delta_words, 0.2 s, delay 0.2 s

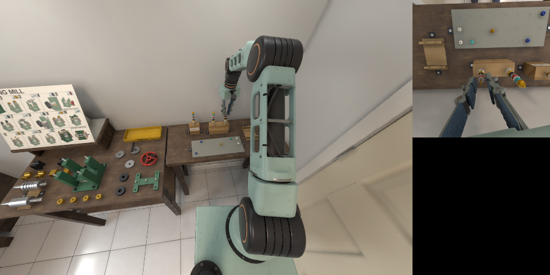R 124 570 644, 0 100 0, -93 0 -36, 24. Base. Camera 733, 0 79 62, 100 0 0

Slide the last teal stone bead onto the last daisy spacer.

R right 5 down 1 near 13 tipaway 0 B500500500
